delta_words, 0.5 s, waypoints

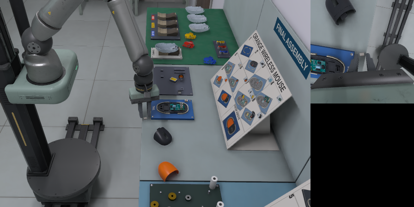R -23 824 868, 3 99 -10, -97 0 -26, 21. Base. Camera 1648, 2 66 75, 100 -2 0

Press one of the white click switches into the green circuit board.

R right 1 down 11 away 2 tipaway 0 B500500500
